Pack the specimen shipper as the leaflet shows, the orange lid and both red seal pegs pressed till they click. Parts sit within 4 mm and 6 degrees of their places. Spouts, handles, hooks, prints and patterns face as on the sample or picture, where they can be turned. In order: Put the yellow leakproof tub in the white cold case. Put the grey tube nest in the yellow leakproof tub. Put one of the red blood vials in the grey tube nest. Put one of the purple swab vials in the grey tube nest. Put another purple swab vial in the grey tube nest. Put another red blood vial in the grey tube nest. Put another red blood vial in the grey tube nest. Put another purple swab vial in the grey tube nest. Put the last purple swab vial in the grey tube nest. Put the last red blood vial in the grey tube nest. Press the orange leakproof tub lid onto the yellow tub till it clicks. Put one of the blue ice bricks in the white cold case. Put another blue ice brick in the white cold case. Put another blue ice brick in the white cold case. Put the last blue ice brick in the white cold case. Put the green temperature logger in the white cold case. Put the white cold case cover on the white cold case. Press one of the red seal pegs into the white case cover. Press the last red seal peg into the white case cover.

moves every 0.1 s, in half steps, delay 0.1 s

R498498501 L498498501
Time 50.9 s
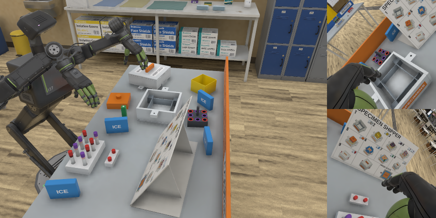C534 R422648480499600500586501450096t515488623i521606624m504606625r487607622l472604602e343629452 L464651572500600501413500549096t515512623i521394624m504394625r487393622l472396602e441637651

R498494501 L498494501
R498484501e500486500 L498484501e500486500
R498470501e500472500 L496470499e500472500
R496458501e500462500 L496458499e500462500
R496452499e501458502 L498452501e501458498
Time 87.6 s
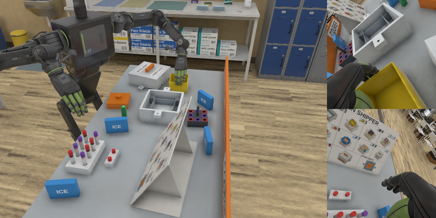C534 R416645464500600501576501435096t515488623i521606624m504606625r487607622l472604602e324611496 L526699624501600500516500599096t515520619i521388621m504390623r488389620l472393600e490625702

Lt499489503i500505501m500501500r500501500
Lt499483504i500508502m500505501r500502501
Lt500486504r500501500
Lt499483504i500513505m500510503r500503501l500502501
Lt499485503m500511503r500505501
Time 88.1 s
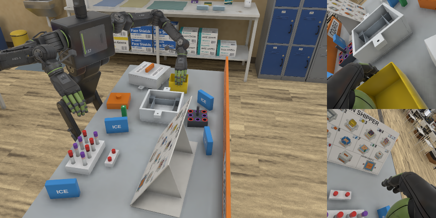C534 R416645464500600501576501435096t515488623i521606624m504606625r487607622l472604602e324611495 L526699624501600500516500599096t515516621i521388620m504389623r487389620l472396602e490625702

L498498501i500515505m500512503r501504501
L498492501t498485503m500511502
L498482501
L498460501
L498442501
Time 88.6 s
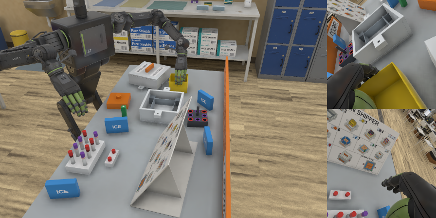C534 R416645464500600501576501435096t515488623i521606624m504606625r487607622l472604602e324611495 L526698624501600500516500599096t516516621i521389621m504390624r488390620l473400605e490624702

L495422489
L488414474
L478424448
L471442423501502502500t497485503i500513504
L464458408e540516451
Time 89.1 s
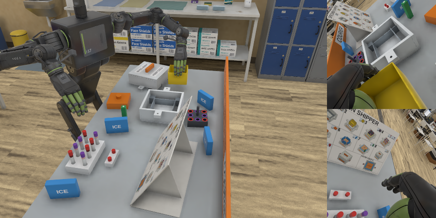C534 R416645464500600501576501435096t515488623i521606624m504606625r487607622l472604602e324611495 L523680618501600500516500599096t515516621i521389621m504390624r488390620l473400605e490622703

L463470405500502500500e542510444
L460480401498502501500
L460486401498502501500
L460488401498502501500
L460488401500502500500
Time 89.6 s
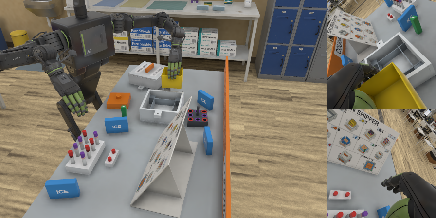C534 R416645464500600501576501435096t515488623i521606624m504606625r487607622l472604602e324612495 L514673592500600500518500598096t515516621i521389621m504390624r488390620l473400604e501626687

L461494403500502500500
L461500403498502501500
L464514408498502501500
L467528418498502501500e511516417
L477540442498502501500
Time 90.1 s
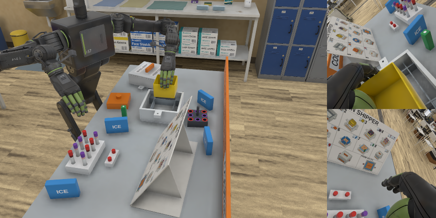C534 R416645464500600501576501435096t515488623i521606624m504606625r487607622l472604602e324612496 L504673565500600501520500598096t515516621i521389621m504390624r488390620l473399604e508631663

L486542467
L494536487
L498522499
hold
L499500502
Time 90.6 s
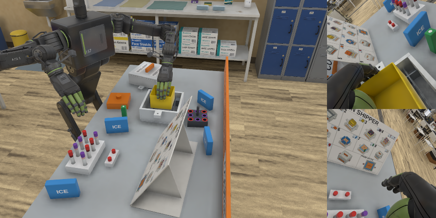C534 R416645464500600501576501435096t515488623i521606624m504606625r487607622l472604602e324611496 L501683556499600500521500598096t515516621i521389621m504390624r488390620l473399604e509635654

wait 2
Lt497486503i499513504m501511502r500504501
hold
L500498506
hold
L501498504
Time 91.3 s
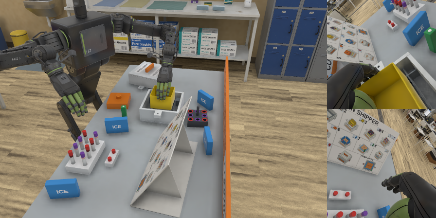C534 R416645464500600501576501435096t515488623i521606624m504606625r487607622l472604602e324611496 L501683556499600500521500598096t514517621i521389621m504390624r488390620l473399604e508635654

hold
hold
hold
L499502502
L499506502502500501500
L499510502
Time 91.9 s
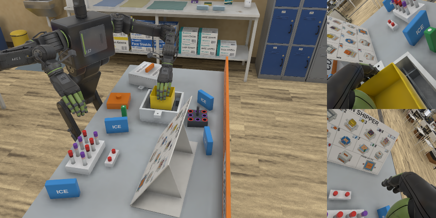C534 R416645464500600501576501435096t515488623i521606624m504606625r487607622l472604602e324611496 L501684556499600500521500598096t514517621i521389621m504390624r488390620l473399604e508635654

L499514502500500500500
L499514502
L499510504
L499504502
hold
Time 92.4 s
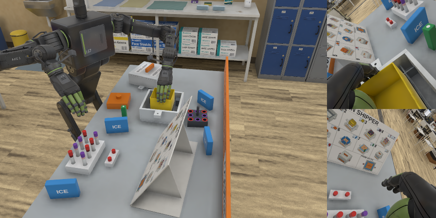C534 R416645464500600501576501435096t515488623i521606624m504606625r487607622l472604602e324611496 L501687556499600501521499598096t514517621i521389621m504390624r488390620l473399604e508637654

hold
hold
L501506504
L501516504
L501528502500498500500
L499534502
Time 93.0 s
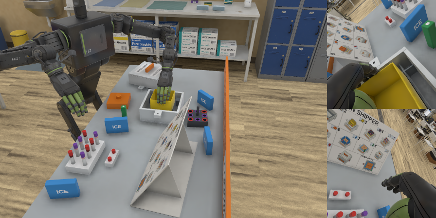C534 R416645464500600501576501435096t515488623i521606624m504606625r487607622l472604602e324611496 L501690556499600501521499598096t514517621i521389621m504390624r488390620l473399604e508638654

L499528502
L499518502
hold
hold
hold
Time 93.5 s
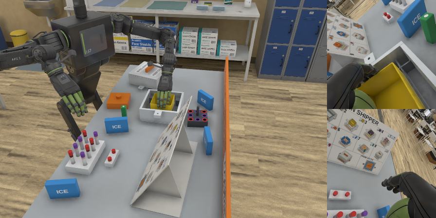C534 R416645464500600501576501435096t515488623i521606624m504606625r487607622l472604602e324611496 L501696556499600501520499598096t514517621i521389621m504390624r488390620l473399604e507641654

L501500504t499493502i500506502m500505501r500502501l500499500
Lt499500500i500500501m500500501r500500501
Lt500502499i500498499m500498499r500498499l500499499
L501496502t500504497i500497497m500496497r500496497l500497498
L501492502t499507496i500491493m500491493r500490493l500491494
L499484502t499509494i500489491m500491493r500491494l500487491
L499472502t498505496i500496496
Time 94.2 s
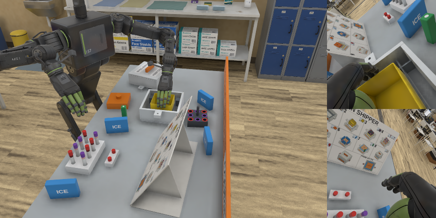C534 R416645464500600501576501435096t515488623i521606624m504606625r487607622l472604602e324611496 L501695556499600501520499598096t514523617i521381617m504383619r488382615l473393600e507641654

L499464502t500501498i500502500m500498498r500499499l499493494
L499470502t502499500i500503502
L501480502l499498498e504486499
L501488504
hold
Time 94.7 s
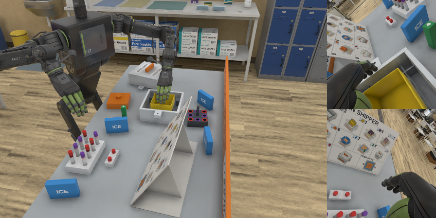C534 R416645464500600501576501435096t515488623i521606624m504606625r487607622l472604602e324611496 L501689556499600501520499598096t515526615i521380615m504379616r488379613l472385595e508638654

L499498502
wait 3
Li500501501m500501501
Lt500497503i501504504m500503502r500509503l500499499
Lt501493506i502509507m501507505r500543503l501520510
Lt500489507i502513508m502511507r501573479l504557506
Lt500489506m502511507r502566454l506572479
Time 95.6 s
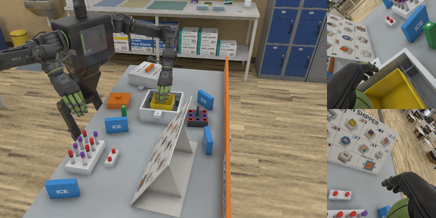C534 R416645464500600501576501435096t515488623i521606624m504606625r487607622l472604602e324611496 L501688556499600501520499598096t515524618i522383619m504382619r488394617l473389598e508637654

Lm501508504r501535456l505551456
Lr501507475l502520462
Lr501501491l501502484
Lr501500495l500500495
L502498501t499488501i500512501m500512500l501499497
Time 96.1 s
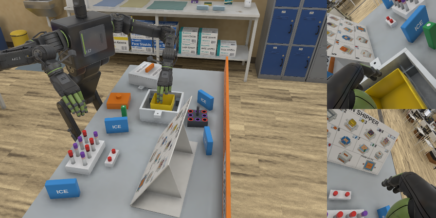C534 R416645464500600501576501435096t515488623i521606624m504606625r487607622l472604602e324611496 L501688556499600501520499598096t516513623i523394624m506394625r490459569l478461563e508637654

L508498500500496500500
L517496495500492500500t500486501i500513500m500512500
L528494490498486499500i500512500m500512500
L541494484498480499500i500513500m500512500
L553494480500474500500i500513500m500512500
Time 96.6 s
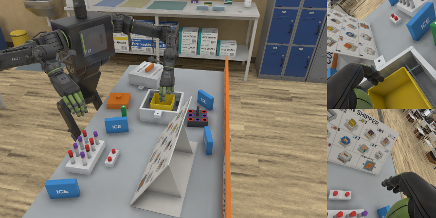C534 R416645464500600501576501435096t515488623i521606624m504606625r487607622l472604602e324611496 L504688555499600500514500599073t515497626i523410625m506409625r490459566l479461560e508637653

L561494473500470500500t500497498i500512500m500512500
L569494471499466498500t500492499i500512500m500512500
L569492471499466498500t500489500i500505500m500510500
L571492471499466498500t500488500i500504500m500505500
L571492471499466498500t500488500m500503500e499488456
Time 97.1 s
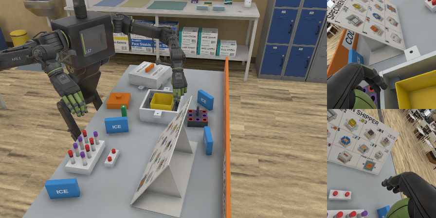C534 R416645464500600501576501435096t515488623i521606624m504606625r487607622l472604602e324611496 L521687547499600500487500599045t515489624i523429625m506428625r490459566l479461560e508637646

L571494471501466498500t500499500
L569494471501466498500t500494499i500505499m500505499r500500498l500500498
L563496473499468498500t500498500i500501500m500501500r500500499l500500499
L558496477499472498500t500489498i500504499m500504499r500500498l500500499
L547498482499476498500t500498500i500498500m500497500r500500501l500500501
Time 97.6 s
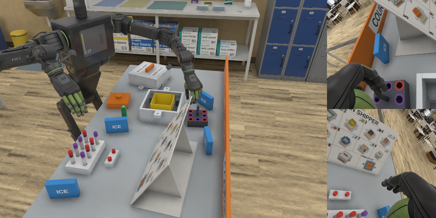C534 R416645464500600501576501435096t515488623i521606624m504606625r487607622l472604602e324612496 L540686539500600501457499590030t515478624i523433625m506433625r490459565l479460559e507634633

L532500488499482498500
L519504494499490498500i500497501m500497501
L510504499
L502500501500498500500
hold
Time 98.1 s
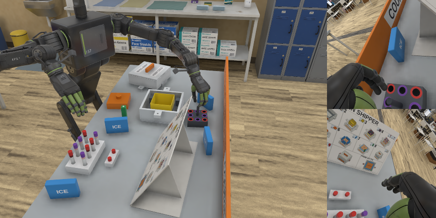C534 R416645464500600501576501435096t515488623i521606624m504606625r487607622l472604602e324612496 L548686535501600501445500583030t515476624i523431625m506430625r490460566l479460560e505634625

hold
hold
L499506504
L501516504499500498500
L501526504
L499534502
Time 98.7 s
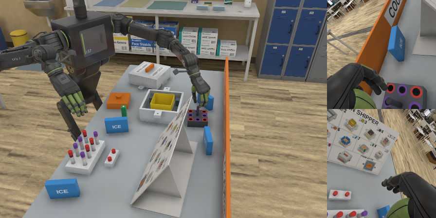C534 R416645464500600501576501435096t515488623i521606624m504606625r487607622l472604602e324612496 L548688535501600501444500583030t515476624i523431626m506431625r490459566l479460560e505635625

L499536502
L499534502
L499528502
L499520504t500496501i500506500m500505500
L499512504
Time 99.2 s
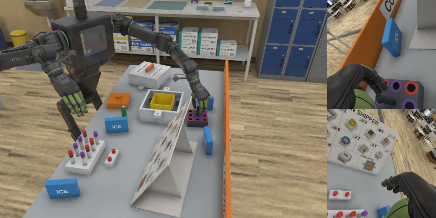C534 R416645464500600501576501435096t515488623i521606624m504606625r487607622l472604602e324612496 L549697535501600501444500583030t515476624i523431626m506431625r490459566l479460560e503639624

L499506502t500496500i500506500m500505500
Lt500494500i500506500m500505500
Li500506500m500505500
Lt500495500i500506500m500505500
Lt500495500i500506500m500506500
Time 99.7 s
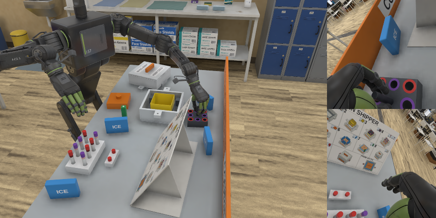C534 R416645464500600501576501435096t515488623i521606624m504606625r487607622l472604602e324612496 L548700535501600501444500583015t515469625i523440626m506438626r490459566l479460560e503640623

Lt499495500i500506500m500506500
Lt499499500i500502500m500506500
Lt500497499i500503499m500501499
Lt501492497i499504498m500503498r500500499l500500499
L499496504t501488496i499505498m500503497r500500497l500500497
L499488504t501490497l501500497
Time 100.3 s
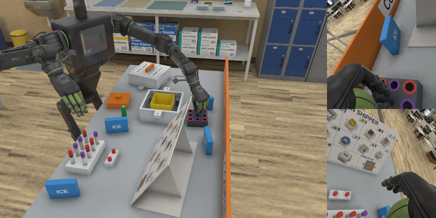C534 R416645464500600501576501435096t515488623i521606624m504606625r487607622l472604602e324612496 L548700535501600501444500583007t515466625i524445626m506444626r490459566l479460560e503640623

L499478502i499505498m500504498r500500497
L499460502m500505498r500500497l501499498e507478502
L499442502l500500498e510468505
L497420505t501490497r500500497l500500498e512462511
L488410508t501489497i498506498m499506498r500500497l500500498e511464517
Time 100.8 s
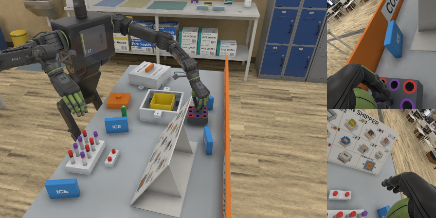C534 R416645464500600501576501435096t515488623i521606624m504606625r487607622l472604602e324612496 L549692535502600501444500583005t515465624i524445626m507444625r490460561l479460556e504636625

L464412519498502501500t501488496m499506497l500499498e517466537
L436428532500506500500t501487496i498507498r500499497l500499498e518472553
L416452542500506500500l500499498e516480560
L407470544501506502500r499499498
L401486546501506502500r499499499l500499499
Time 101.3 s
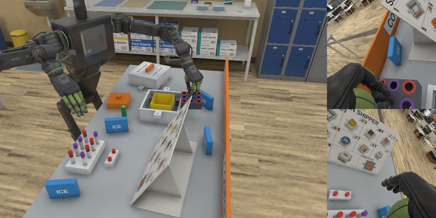C534 R416645464500600501576501435096t515488623i521606624m504606625r487607622l472604602e324612496 L537673540502600500446501584005t515465624i524445626m506444625r491459557l479459552e509628636

L401496546501508502500
L403502546501508502500
L411502543501506502500
L424504537501504502500e500500521
L440506528501504502500
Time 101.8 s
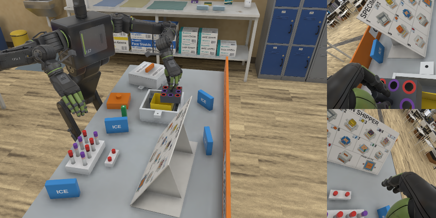C534 R416645464500600501576501435096t515488623i521606624m504606625r487607622l472604602e324611496 L511672552502600500452501587005t515465624i524446626m506444625r490458556l478458551e510629649

L460506520
L478504511500502500500
L490504507
hold
hold
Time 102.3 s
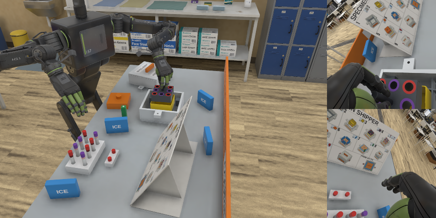C534 R416645464500600501576501435096t515488623i521606624m504606625r487607622l472604602e324612496 L501674556502600500453501588005t515465624i524446626m506444625r490458556l478458551e510630652

hold
L501498502
L501500502499502502500
L501502504497504503500
L501502504494502502500
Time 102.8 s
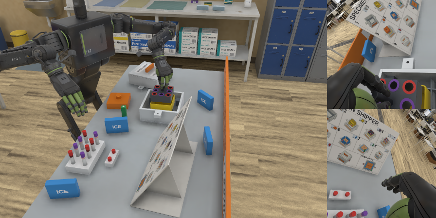C534 R416645464500600501576501435096t515488623i521606624m504606625r487607622l472604602e324612496 L501674556501600499454501589005t515465624i524446626m506444625r490458556l478458551e510630652

L499504504
L499508502
L499512502498500501500
L499512502
L499512504
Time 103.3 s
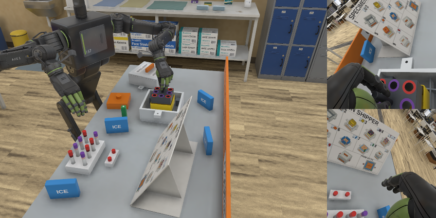C534 R416645464500600501576501435096t515488623i521606624m504606625r487607622l472604602e324612496 L501677556500600497455503589005t515465624i524446626m506444625r490458556l478458551e509632654

L501510502
hold
L499500502
hold
hold
